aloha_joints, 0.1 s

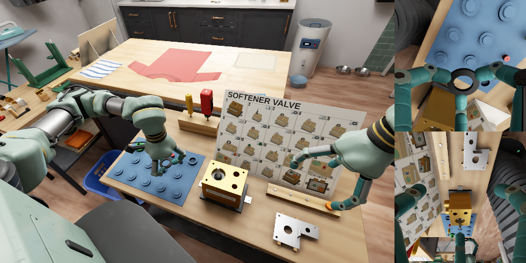R joints 101 41 -95 92 -99 100 32, 516 -176 243, -8 26 -96, -97 20 14, 110, tips 0 -63 147, 55 31 147, -55 31 147. L joints 67 51 -73 134 -144 123 116, 359 219 117, 0 0 -100, 18 98 0, 36, tips 0 30 132, 21 -10 131, -22 -11 132. Torso joints 447. Base. Camera 178 -125 651, 49 49 -72, 64 -76 -8
[1.162, 0.897, -1.266, 2.336, -2.516, 2.144, 2.032, 0.25, 0.000, 0.030, 0.132, 0.021, -0.010, 0.131, -0.022, -0.011, 0.132, 1.757, 0.717, -1.660, 1.605, -1.731, 1.738, 0.558, 0.77, 0.000, -0.063, 0.147, 0.055, 0.031, 0.147, -0.055, 0.031, 0.147, 0.447, 0.000, 0.000, 0.000]

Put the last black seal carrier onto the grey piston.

[1.260, 0.689, -1.285, 2.216, -2.513, 2.226, 2.061, 0.15, 0.000, 0.025, 0.130, 0.020, -0.006, 0.130, -0.019, -0.007, 0.130, 1.757, 0.718, -1.660, 1.606, -1.731, 1.737, 0.559, 0.77, 0.000, -0.063, 0.147, 0.055, 0.031, 0.146, -0.055, 0.031, 0.146, 0.447, 0.000, 0.000, 0.000]
